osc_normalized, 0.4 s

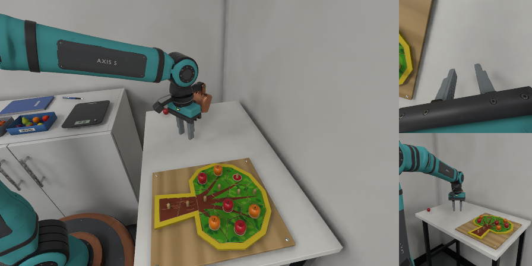R 592 -68 69, 0 -1 -100, -15 99 -1, 36. Base. Camera 299 -536 483, 48 64 -60, 78 -62 -4

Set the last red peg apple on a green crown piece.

[0.177, 0.702, -0.002, 0.000, 0.000, 0.000, 0.34, 0.000, 0.000, 0.000]
